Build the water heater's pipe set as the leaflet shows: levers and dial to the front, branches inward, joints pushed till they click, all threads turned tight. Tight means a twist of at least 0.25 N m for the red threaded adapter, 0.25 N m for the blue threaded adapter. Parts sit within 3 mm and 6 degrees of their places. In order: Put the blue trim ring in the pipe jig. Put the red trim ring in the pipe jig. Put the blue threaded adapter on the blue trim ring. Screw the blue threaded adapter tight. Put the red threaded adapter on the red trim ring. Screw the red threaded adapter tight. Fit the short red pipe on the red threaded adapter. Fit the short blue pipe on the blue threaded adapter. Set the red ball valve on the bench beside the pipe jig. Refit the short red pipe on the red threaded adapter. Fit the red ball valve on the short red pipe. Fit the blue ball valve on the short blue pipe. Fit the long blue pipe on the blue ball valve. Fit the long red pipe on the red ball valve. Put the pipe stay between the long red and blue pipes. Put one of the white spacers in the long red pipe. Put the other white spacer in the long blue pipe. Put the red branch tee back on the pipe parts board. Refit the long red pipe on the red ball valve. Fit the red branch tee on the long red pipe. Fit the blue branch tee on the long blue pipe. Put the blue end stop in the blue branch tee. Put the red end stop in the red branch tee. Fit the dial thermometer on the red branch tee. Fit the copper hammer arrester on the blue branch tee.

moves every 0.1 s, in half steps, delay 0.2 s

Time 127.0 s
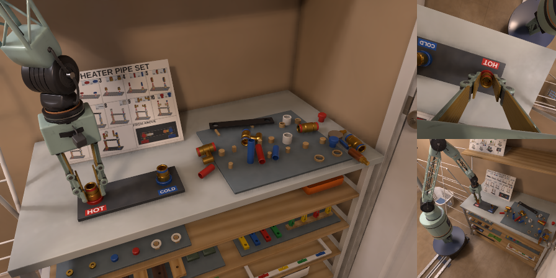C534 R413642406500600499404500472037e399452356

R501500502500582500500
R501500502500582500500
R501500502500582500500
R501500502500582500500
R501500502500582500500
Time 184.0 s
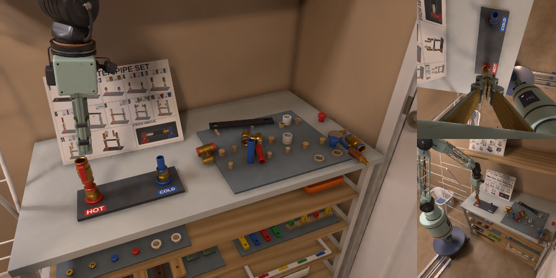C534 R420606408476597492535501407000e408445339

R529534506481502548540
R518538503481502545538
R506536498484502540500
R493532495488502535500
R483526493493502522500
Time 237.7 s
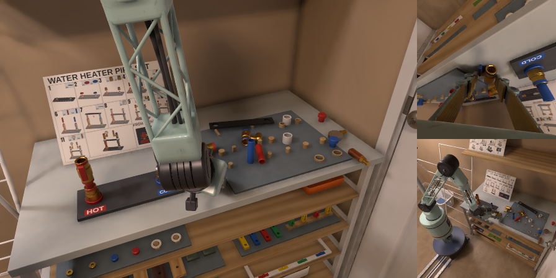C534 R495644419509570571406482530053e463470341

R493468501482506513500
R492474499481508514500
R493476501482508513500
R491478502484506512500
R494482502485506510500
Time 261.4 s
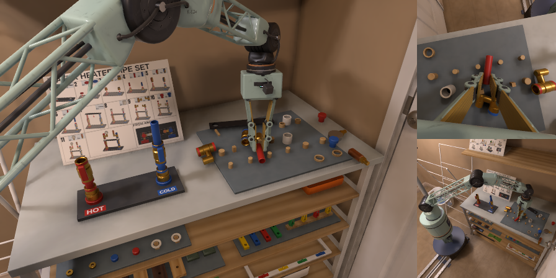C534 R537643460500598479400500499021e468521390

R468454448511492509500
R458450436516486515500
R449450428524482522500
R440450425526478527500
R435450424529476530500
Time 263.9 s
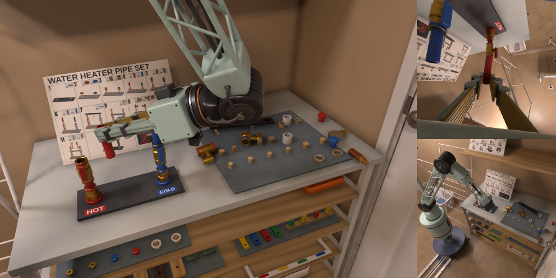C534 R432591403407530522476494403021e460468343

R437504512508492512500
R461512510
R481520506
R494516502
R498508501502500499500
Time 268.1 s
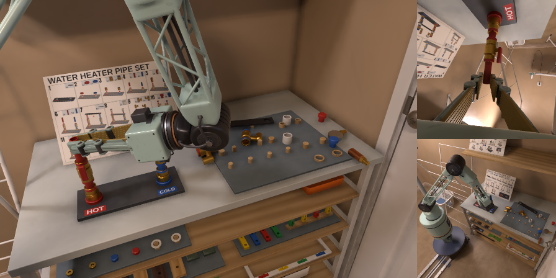C534 R418602406404521516483500401033e462479356

R516498497
R533494495
R548486498
R556478507502500499520
R569468519502498496500
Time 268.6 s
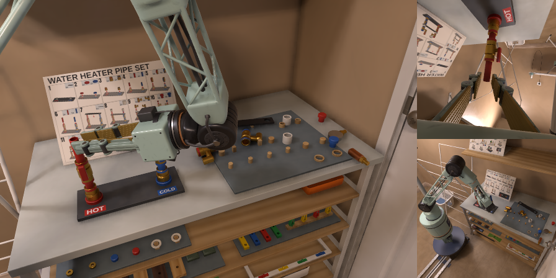C534 R424601405404521516483500401033e465479354

R583462529501496492500
R591460538500492487500
R592462542500488484500
R591468548499486480500
R593474549499486477500
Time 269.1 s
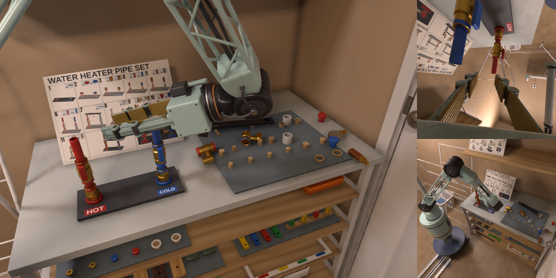C534 R446591413405531510489501401053e466478352

R591482553499488477500
R591492556500488476500
R590504562499488474500
R588514562499490472500
R586526566498492470500
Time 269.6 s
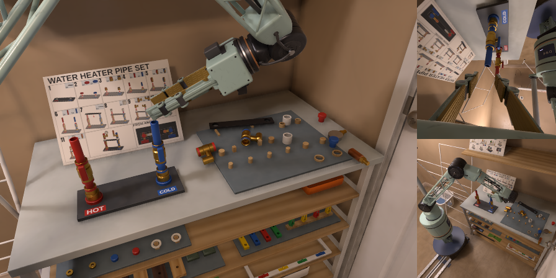C534 R471587426414552497503500400053e468485359

R580532565499492469500
R579542570499494469500
R573544569502494469500
R570550572502496469500
R568552573504496468500
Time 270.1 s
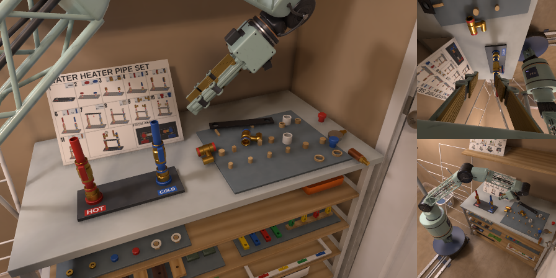C534 R492595443431572489511496401053e472500372

R567554574502498466500
R564554577504498465500
R559556581507500465500
R558558582507500465500
R552558585508502464500
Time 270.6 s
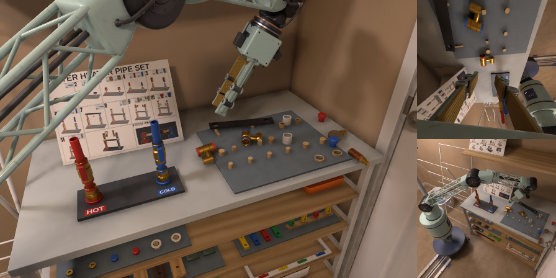C534 R511610465456589489512494401053e472517384

R549558587510502462500
R545554588511502461500
R541558594511504461500
R533554593513504460500
R525550590513502463500
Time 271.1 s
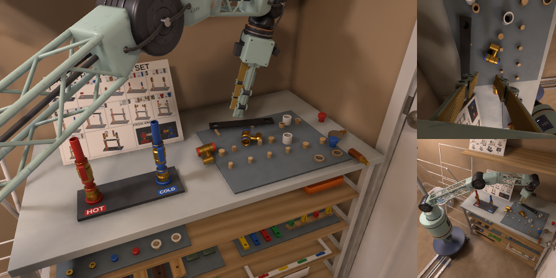C534 R522623484480598493509495401053e468531396

R513540579511502470500
R505536564509502477500
R498530541507500483500
R497520521
R499514508
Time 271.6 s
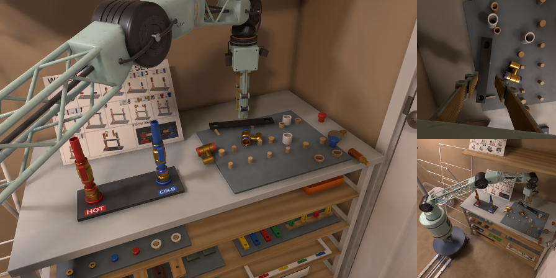C534 R526634502501600499507499400053e461538404

hold
hold
hold
R501514502502498499500
R501526502500496497500
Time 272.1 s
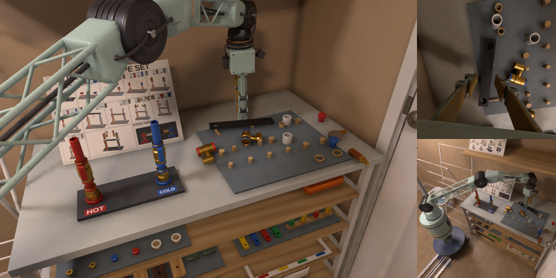C534 R526635502503600500507500400053e460536404

R500536500500496497500
R500536500
R502530499502498499500
R501526502
R500518500
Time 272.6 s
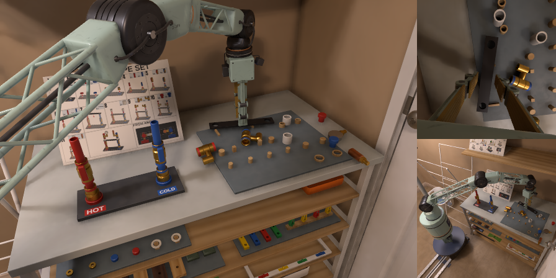C534 R526643503505600501510500401053e460537404

R500514500
R500506500
hold
hold
R500500500500500500473
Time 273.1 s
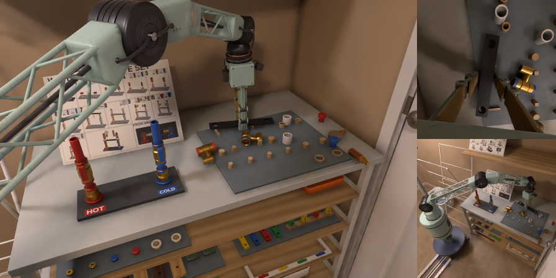C534 R526646503505600501510500401053e460537404

hold
hold
hold
hold
hold
hold
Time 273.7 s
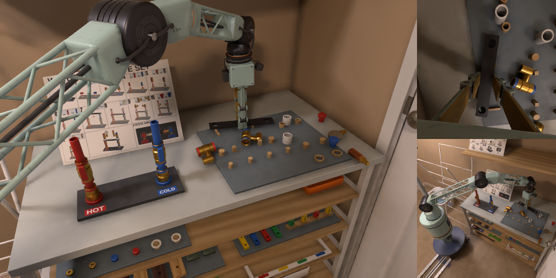C534 R526646503505600501510500401036e460537404

hold
R500486500
R499470496
R497456479501500502500
R493454461504498505500
R486450441505496509500
R481446429506496510500
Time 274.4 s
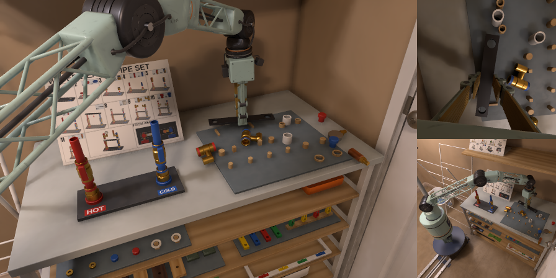C534 R525639499504600502511502401036e459528400

R472442419506496510500
R462440414505494512500
R455438412504492510500
R451438416502492509500
R442438421501492510500
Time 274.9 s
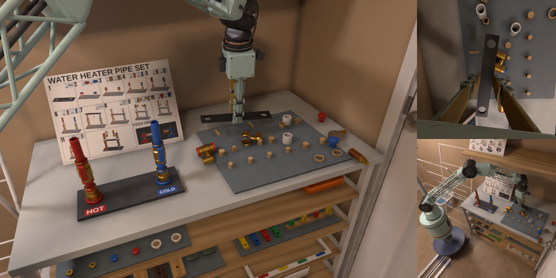C534 R517625478498599510516511402036e455495381

R439436426499492508500
R436436429498492507500
R431434433495492507500
R426436439495492507500
R425438443494492505500
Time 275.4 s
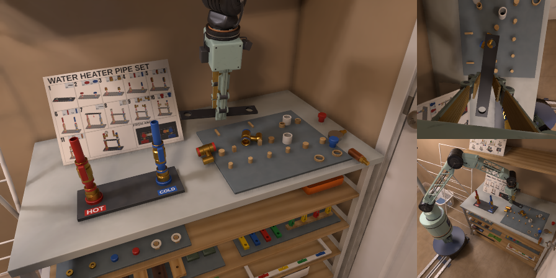C534 R499607457493599514522515404036e443471363

R422440443
R419440443494494502500
R418444441494492502500
R415448441491492502500
R412456441491494502500
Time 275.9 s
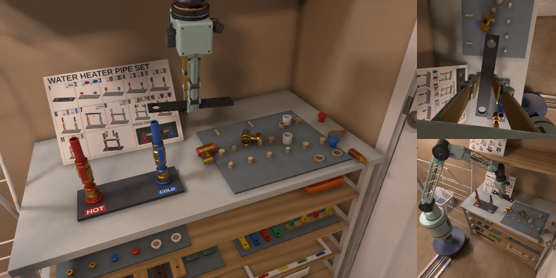C534 R480593443493599512527514405036e427454347

R409462441490494501500
R410470438490494498500
R407478441490494498500
R407490441490496498500
R406502443489496496500
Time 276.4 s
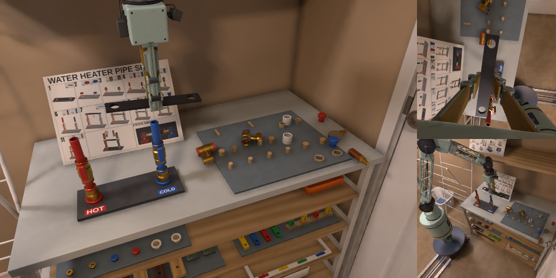C534 R456584427496600507532508406036e409442332

R418514451489496496500
R435524464490498498500
R459528477493500501500
R480526489496500501500
R493518498
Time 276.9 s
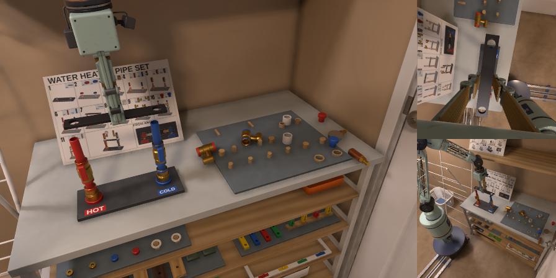C534 R438588416501600501534501406036e399438325

hold
hold
hold
R500508500
R502516499
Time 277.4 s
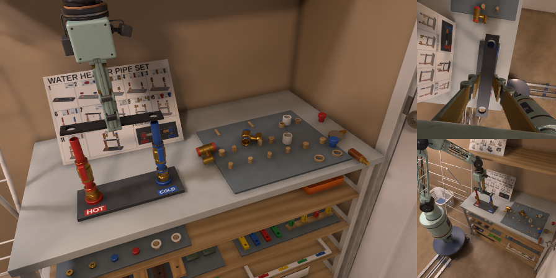C534 R437591415500600500534500406036e399438327

R503520500
R500514500
R500512500
R500508500
R500508500
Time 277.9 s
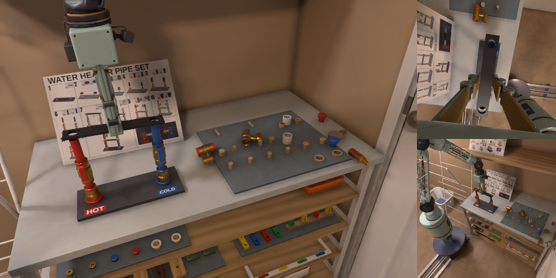C534 R437595415500600500534500406036e400439329

R500508500
R500506500
hold
hold
hold
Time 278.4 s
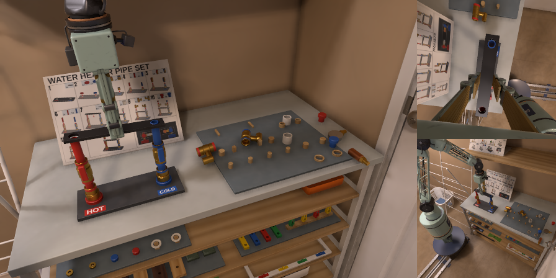C534 R437596415500600500534500406036e400440330

R500510500
R500520500
R500532500
R500536500
R501540502
R500538500
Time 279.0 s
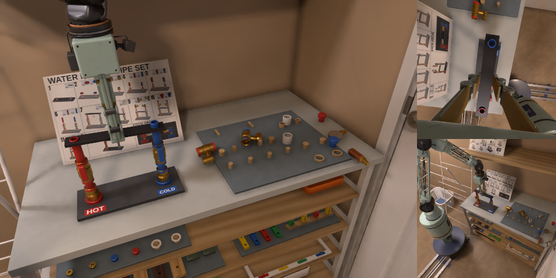C534 R437601415500600500534500406036e402441333

R500534500
R500528500
R501520502
R500512500
R500506500
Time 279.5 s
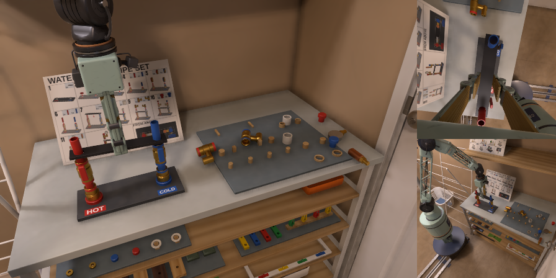C534 R437610415500600500534500406036e404443338

hold
hold
hold
R502504499500500503512
hold
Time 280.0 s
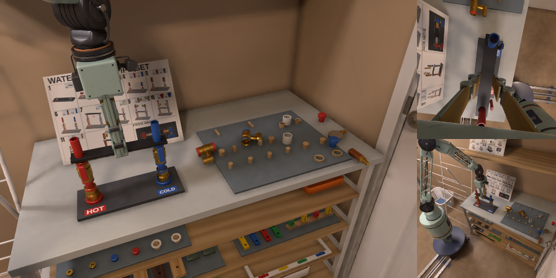C534 R437611415501600501534500406036e403443338

hold
hold
R500498500
hold
R500490500
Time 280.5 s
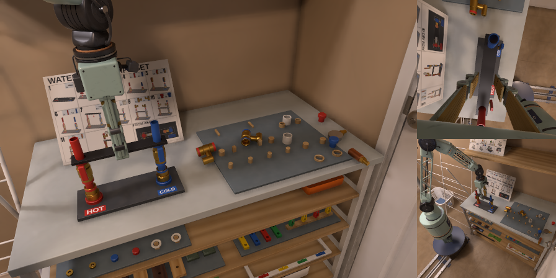C534 R437611415500600501534500406049e404443338

R500474500
R503452500
R508434503
R523426512498500501500
R541430520500500503500
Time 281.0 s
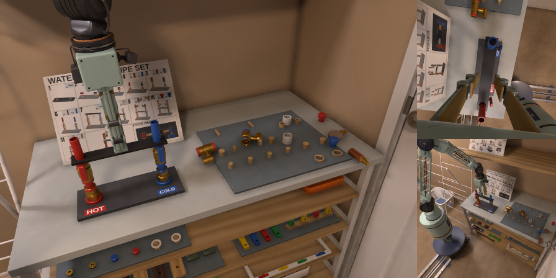C534 R438602416500600501534501406049e402441333

R563444530
R581456536
R595472542
R600486546
R603494546
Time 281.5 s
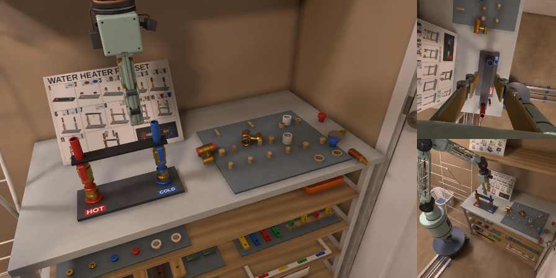C534 R457588424498600501534501406049e408442333

R600502546
R602510544
R600516546502498496500
R603520546
R600522546
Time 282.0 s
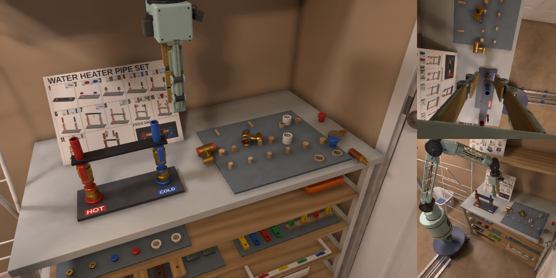C534 R483589436498600500535501406049e424452346

R600526546
R599530544
R599534544
R599536544
R599538544502498496500
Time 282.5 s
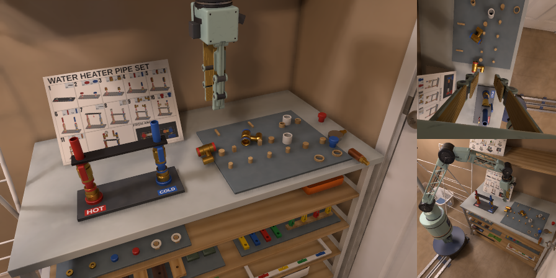C534 R506594446498600500535501406049e441467359

R596540544
R595544542
R595546542
R595550542
R593554541
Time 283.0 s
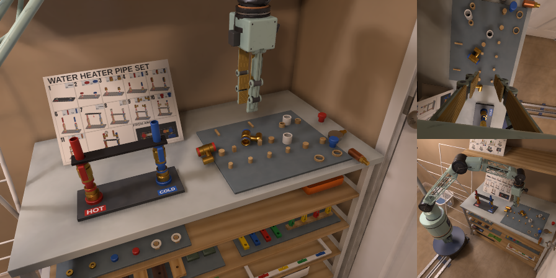C534 R533605458497600499536500407049e459488371

R591558538505498496500
R586564539
R582568537503500495500
R578574536502500493500
R565572529
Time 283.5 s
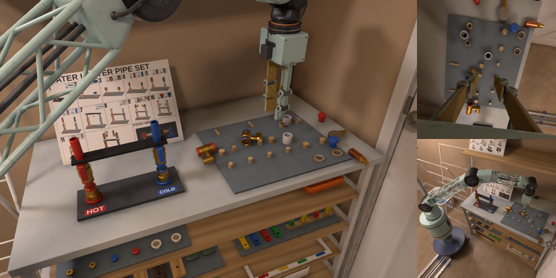C534 R555620468498600500537500407049e476517381

R548570522
R527558513502500496500
R514542507
R505524503
hold
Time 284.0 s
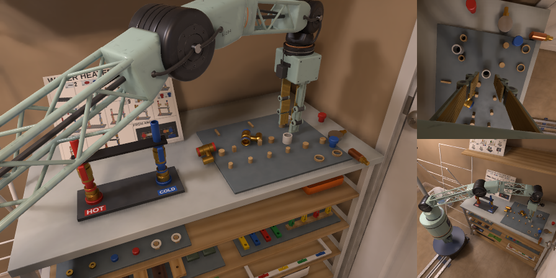C534 R564634472499600500537500407049e483539387

R500504503
hold
hold
hold
R500514500
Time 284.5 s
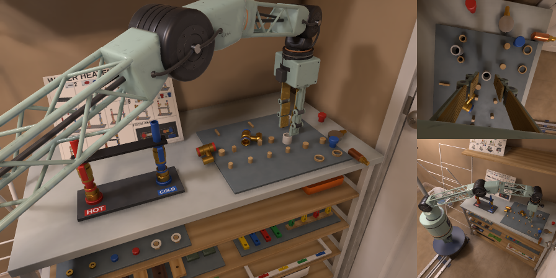C534 R564635472500600500537500407049e483538387

R500528500
R500536500
R500534500
R500530500
R500528500
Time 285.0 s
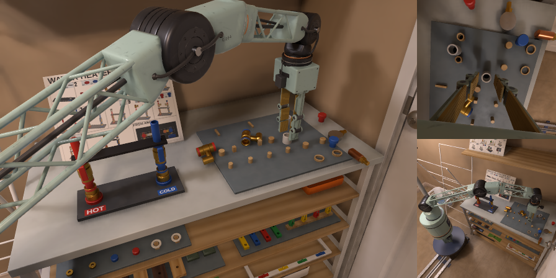C534 R564641472500600500537500407049e483540387

R500520500
R500514500
hold
hold
hold
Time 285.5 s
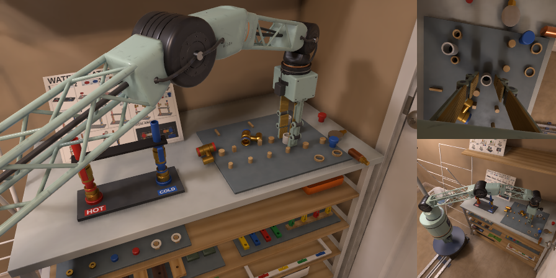C534 R564646472500600500537500407049e484541387

R500500500500500500471
hold
hold
hold
hold
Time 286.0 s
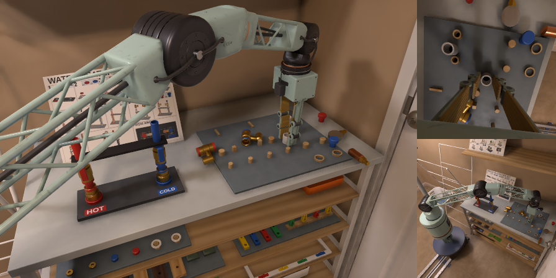C534 R564646472500600500537500407030e484541387

hold
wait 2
R500482500
R496464495
R486442481
R474438464
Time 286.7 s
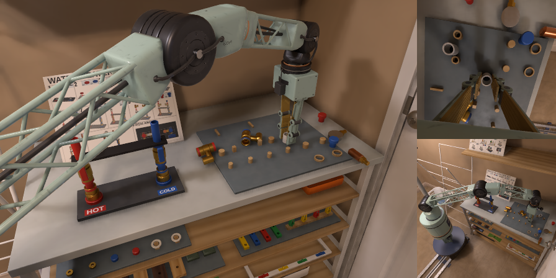C534 R563643472501600500537500407030e483539387

R461434449
R455440441
R444444435
R436446429
R429446427
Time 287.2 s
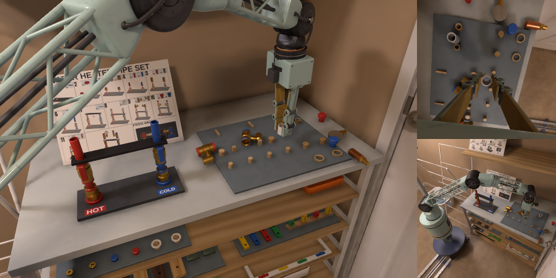C534 R553628459502600502537501407030e474508376

R424448428
R421452430
R418456433494502505500
R415458436
R412458438
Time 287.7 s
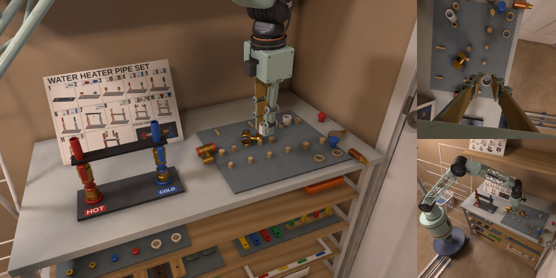C534 R533615440502600502537501407030e458479361

R409458441
R409460444
R406462446
R406464449
R401466453
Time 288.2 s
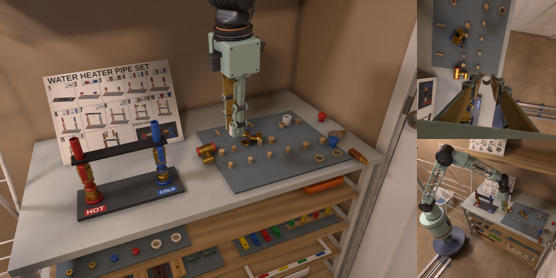C534 R509605425502600502536501407030e441460347

R400466454497502505500
R399468460
R396468463
R396470468
R393470471
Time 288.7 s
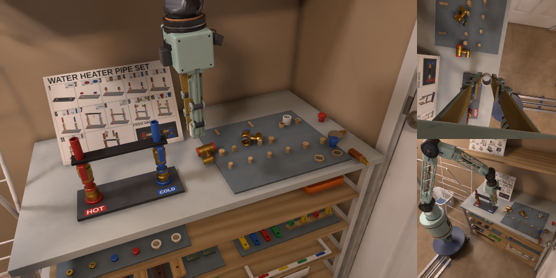C534 R483596413502600501535501406030e422446334

R393472477
R391474478
R389476482
R388478486497502505500
R387480492
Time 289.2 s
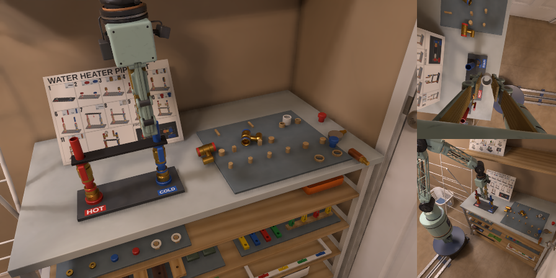C534 R454589406502600501535500406030e404437321

R387482497
R388486502
R390490508
R403498510
R423506511
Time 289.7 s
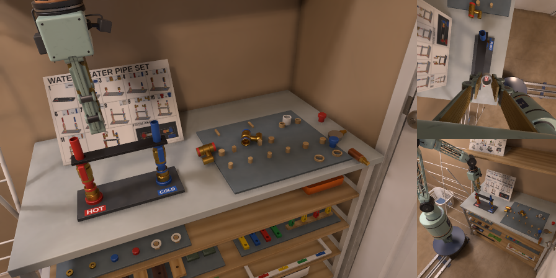C534 R422585405503600500534499406030e391433314

R449514512
R474520509
R491516505
hold
R500500503
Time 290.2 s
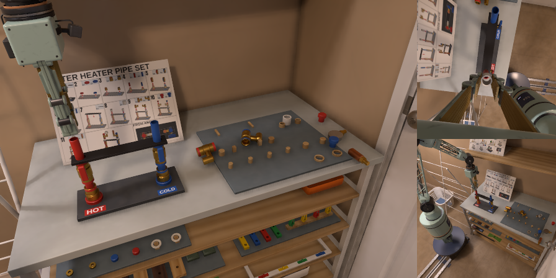C534 R413589406500600499535499406030e388434315

hold
hold
hold
R500508500
R501518502502500499500
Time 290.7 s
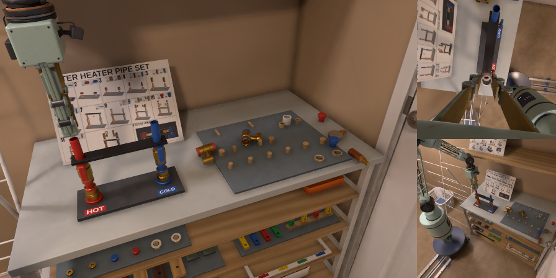C534 R413589407500600500534500406030e388434316

R501520502
R500514500
R500510500
R500510500
R500508500
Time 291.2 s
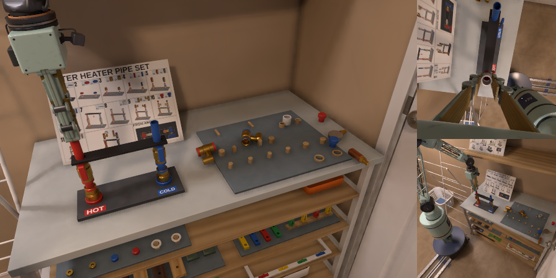C534 R413593407500600500534500406030e389434318

R500508500
hold
hold
hold
hold
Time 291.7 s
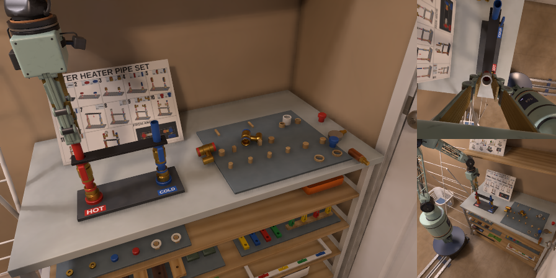C534 R413594407500600500534500406030e389435319

R500518500
R500536500
R501546502
R500540500
R500536500
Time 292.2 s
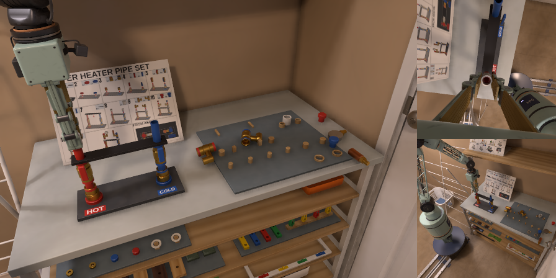C534 R413600407500600500534500406030e390436323

R500530500
R501520502
R501512502
hold
R500502500
